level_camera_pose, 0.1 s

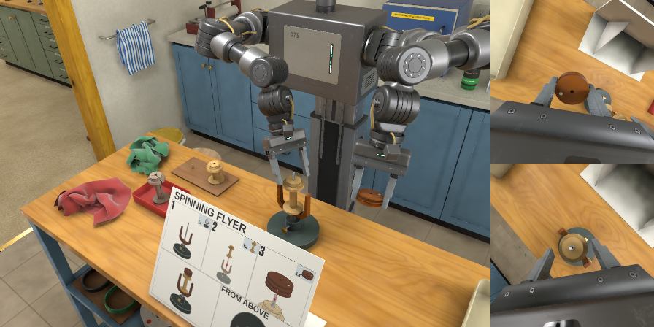R 89 665 858, 18 88 -43, -92 0 -39, 72. L 238 584 661, -20 94 -27, -91 -7 42, 55. Camera 1736, -4 58 81, 100 6 0
R522666464518588457408500461072 L559646415480594473409493542055

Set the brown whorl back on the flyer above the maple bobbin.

R520656468518588457408500462072 L552646425484596478413497549045
